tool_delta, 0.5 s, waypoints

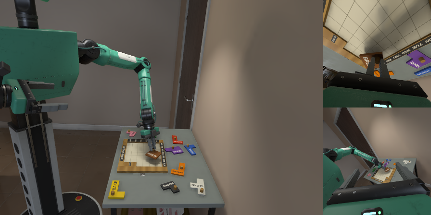R -322 208 588, 67 18 72, 66 30 -69, 110. L -8 653 1011, 22 93 -28, 76 1 65, 14. Base. Camera 727, 3 36 93, 100 -7 0

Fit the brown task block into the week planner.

R500500500500500500500 L556569477524501565486 B500500500
